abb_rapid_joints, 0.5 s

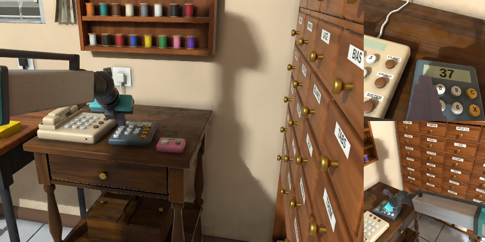R joints -43 79 273 13 -33 162, 736 686 43, 44 58 -68, 80 -60 0, 0. Torso joints 623. Camera 327 -358 455, 50 79 -35, 85 -53 0
MoveAbsJ [-43.0,78.6,272.8,13.4,-33.0,161.8], vmax, fine, tool0;
g_MoveTo 0.0;
Set_torso [622.6];

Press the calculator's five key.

MoveAbsJ [-41.2,79.9,249.8,13.2,-34.5,161.9], vmax, fine, tool0;
